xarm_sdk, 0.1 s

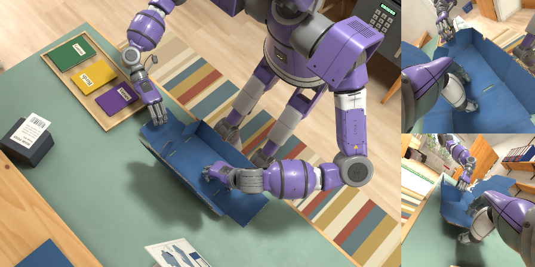R 382 -201 772, 13 46 -88, 25 84 47, 52, tips 15 14 125, 21 80 125, 4 80 125, -13 80 122. L 394 112 752, 1 0 -100, -3 100 0, 53, tips 15 -12 124, 21 -79 125, 4 -82 125, -13 -80 121. Base. Camera 961 435 2167, -40 -30 -87, -70 71 7
right.set_servo_cartesian([382.5, -200.7, 771.7, 151.7, 0.0, 163.6])
right.set_gripper_position(459)
right.move_thumb(15.3, 13.5, 124.6)
right.move_index(21.4, 80.2, 125.1)
right.move_middle(3.6, 80.4, 124.9)
right.move_ring(-12.7, 80.5, 121.8)
left.set_servo_cartesian([393.9, 111.6, 752.1, -179.9, 0.4, -178.5])
left.set_gripper_position(470)
left.move_thumb(14.8, -12.2, 124.2)
left.move_index(21.2, -79.0, 124.9)
left.move_middle(3.9, -81.5, 125.0)
left.move_ring(-12.6, -80.5, 121.5)
base.move(0.0, 0.0, 0.0)

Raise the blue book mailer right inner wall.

right.set_servo_cartesian([382.6, -183.2, 768.0, 149.4, 0.1, 164.6])
right.set_gripper_position(461)
right.move_thumb(15.6, 13.6, 124.5)
right.move_index(21.4, 80.3, 125.1)
right.move_ring(-12.8, 79.7, 121.8)
left.set_servo_cartesian([392.4, 115.4, 738.2, -180.2, -0.2, -178.4])
left.set_gripper_position(339)
left.move_thumb(12.8, -20.2, 124.2)
left.move_index(21.2, -79.1, 125.7)
left.move_middle(3.9, -75.5, 126.0)
left.move_ring(-12.6, -80.7, 121.5)
